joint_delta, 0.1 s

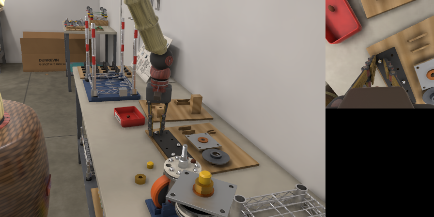R joints -32 35 34 80 0 32 -46, 546 323 37, -1 0 -100, 98 -21 -1, 23. Torso joints 247. Base. Camera 337 -684 542, 20 90 -38, 98 -19 7

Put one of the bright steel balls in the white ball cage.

R500500500500500500500486 B500500500
